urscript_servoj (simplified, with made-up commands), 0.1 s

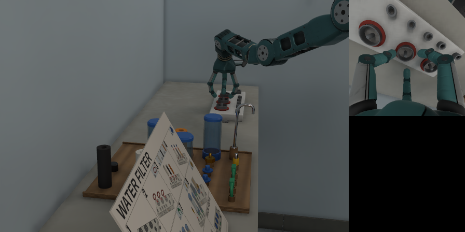R joints 34 57 42 -27 -69 -136, 570 -387 71, 0 0 -100, -26 97 0, 56, tips 0 -36 152, 31 18 152, -32 18 152. Torso joints 640. Base. Camera 15 1317 554, 39 -86 -31, -91 -42 1
servoj([0.5956, 0.9932, 0.7301, -0.4644, -1.1991, -2.3759])
rq_move(159)
set_thumb([0.000, -0.036, 0.152])
set_index([0.031, 0.018, 0.152])
set_middle([-0.032, 0.018, 0.152])
set_torso([0.640])
set_base([0.000, 0.000, 0.0000])

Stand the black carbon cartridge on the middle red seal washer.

servoj([0.5401, 0.9149, 0.9534, -0.4329, -1.3254, -2.4641])
rq_move(173)
set_thumb([0.000, -0.032, 0.152])
set_index([0.028, 0.017, 0.152])
set_middle([-0.028, 0.017, 0.152])
